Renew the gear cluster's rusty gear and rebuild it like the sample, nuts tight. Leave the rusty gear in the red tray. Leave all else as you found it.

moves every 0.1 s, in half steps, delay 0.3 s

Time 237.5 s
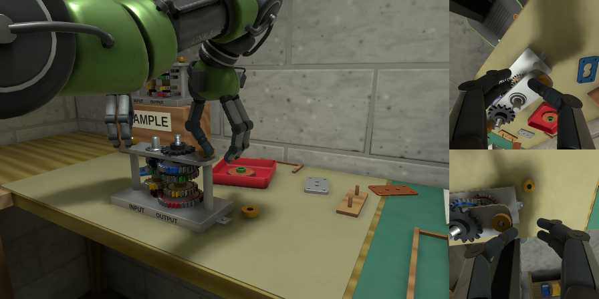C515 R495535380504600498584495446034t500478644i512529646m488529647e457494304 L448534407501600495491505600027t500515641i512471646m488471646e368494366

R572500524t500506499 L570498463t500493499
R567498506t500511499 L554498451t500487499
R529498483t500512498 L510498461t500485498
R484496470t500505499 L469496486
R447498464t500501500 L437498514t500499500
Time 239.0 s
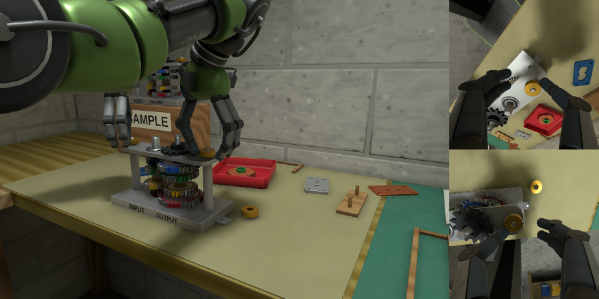C515 R495535384504600497584495447048t500464646i512529646m488529647e459495307 L449536410500600495490505599049t500537646i512471646m488471646e371494367

R488496468t500507499 L472498486t500488498
R449498461t500501500 L440498511t500498500
R431498463t500497501 L424498526t500502500
R426500472 L429500539t500506501
R431502487t500487503 L441504546t500513503
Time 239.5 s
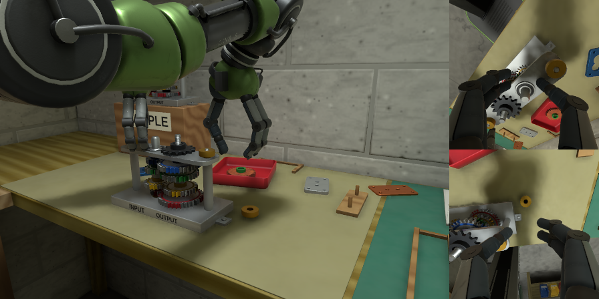C515 R505536386504600498584495446039t500473645i512529646m488529647e463494311 L458536404500600495491505599039t500527645i512471646m488471646e376494368

R465502512t500485503 L478508534t500518505
R509502529t500493501 L523508513t500518504
R546500538t500500499 L559502488t500504501
R566500537t500502499 L572498473t500498499
R573498527t500506499 L567498460t500493499
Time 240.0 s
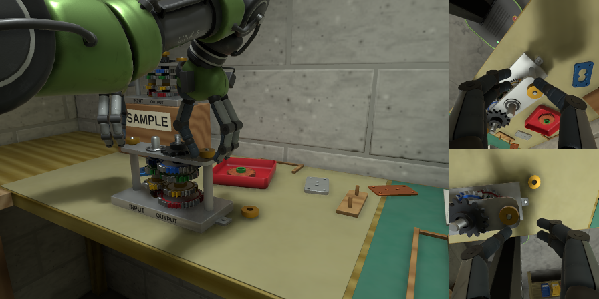C515 R492535381505600498584495447043t500469646i512529646m488529647e457495303 L445535409501600495490505599040t500529645i512471646m488471646e367495366

R569498510t500513499 L555498453t500486498
R534500485t500515499 L515498462t500482498
R490498469t500508499 L474498485t500486498
R449498461t500501500 L438498510t500498500
R430496462t500497500 L424498526t500503501
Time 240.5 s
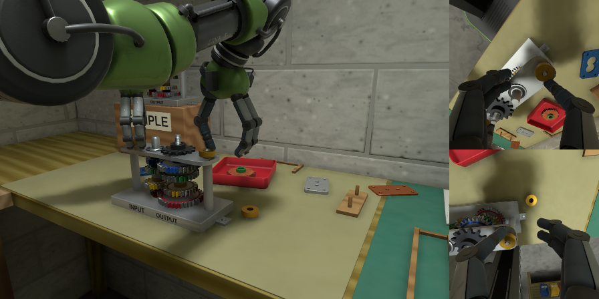C515 R503536388504600497584495447046t500466646i512529646m488529647e464494313 L457536406500600495490505599050t500538646i512471646m488471646e377494369

R427500471 L430500534
R434504484t500488503 L443504540t500513503
R454502510502498504500t500485503 L471508541504500501500t500518504
R476504527503500505500t500494501i500498500m500498500 L501510538507500501500i500501500m500502500
R495504533503500508500t500501500 L520506528509500502500t500502501
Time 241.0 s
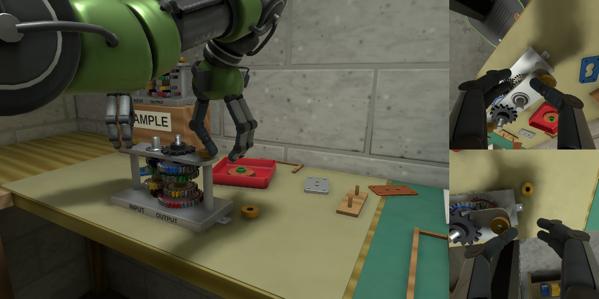C515 R498535380505600498584495446031t500481643i512529646m488529647e458494305 L449535406501600495491505599029t500517642i512471646m488471646e369494367

R500504530505500507500 L528504519507500501500t500497500
R502502525t500503500 L526500513t500495499
R501502523 L522502509503500500500
R498500517 L513500506
hold
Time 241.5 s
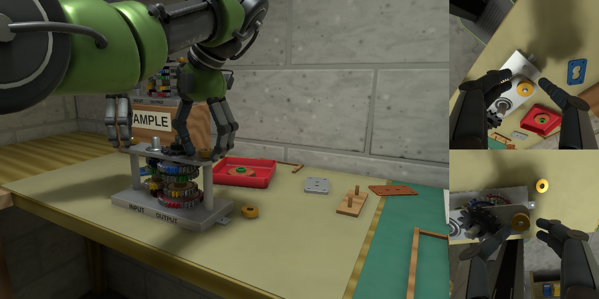C515 R491536385501600499584499447041t500470646i512528646m488527647e458495305 L448536414500600499491501600043t500532646i512472646m488472646e370494367

L500500503
Rt500499500
Rt500503500i500497500m500496500 Lt500497500i500503500m500503500
Rt500511500i500489500m500488500 Lt500489500i500511500m500511500
Ri500488500 Lt500489500i500512500m500512500
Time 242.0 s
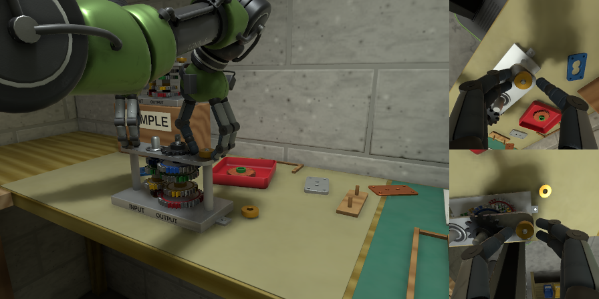C515 R492537388500600500585500447037t500473645i512527646m488527647e460494308 L451537415500600500491500600039t500529645i512472646m488473646e373494368

Rt500508498i500494499m500494499 Lt500496500i500502500m500502500
Rt500518492i500487495m500485494 Lt500489496i500509497m500509497
Rt500529484i500478490m500476489 Lt500476488i500519492m500518492
Rt500529484i500477490m500476489 Lt500467480i500528487m500527487
R500498500t500530482i500476489m500474488 Lt500469482m500526488
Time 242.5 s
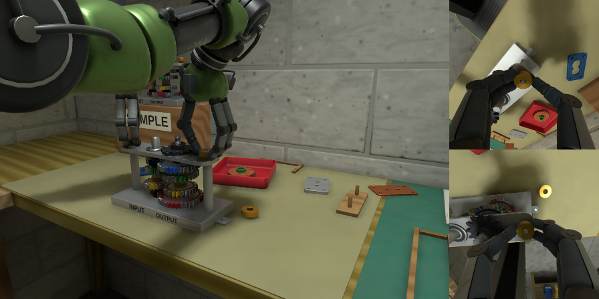C515 R492536389500600500585500447023t500480646i512520647m488520647e460494308 L451537415500600500491500600023t500520645i512479647m488481647e373494368

Rt500531482i500474488m500473487 Lt500469483i500528488m500527488
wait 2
R501496498502506501500 L498498499500504500500
R501496498502512501500 L498498499500510500500
R501496498500518500500 L498498499503518500500
R500498500500522500500 L498498499503522500500
